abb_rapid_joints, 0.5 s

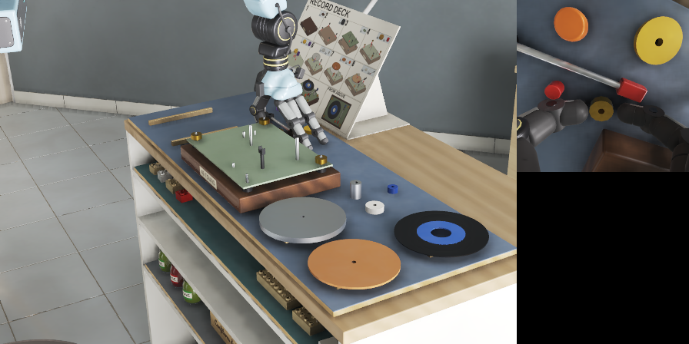R joints -8 68 8 91 -19 23 86, 729 162 15, 0 0 -100, 54 -84 0, 31, tips 0 -28 158, 30 121 160, 0 26 160, -30 124 157. Torso joints 753. Base. Camera 291 -1661 795, 19 89 -42, 97 -22 -4
MoveAbsJ [-8.1,67.8,7.6,90.9,-18.7,22.5,85.6], vmax, fine, tool0;
g_MoveTo 30.6;
Set_thumb [0.0,-28.1,157.8];
Set_index [30.3,121.4,160.0];
Set_middle [0.0,25.8,159.9];
Set_ring [-30.3,124.3,157.0];
Set_torso [753.2];
Set_base [0.0,0.0,0.0];

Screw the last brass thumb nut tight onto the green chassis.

MoveAbsJ [-8.1,67.5,7.6,91.1,-18.6,22.5,85.5], vmax, fine, tool0;
g_MoveTo 17.1;
Set_thumb [0.0,-22.8,157.8];
Set_index [30.3,124.8,156.8];
Set_middle [0.0,16.7,159.8];
Set_ring [-30.3,123.7,157.6];
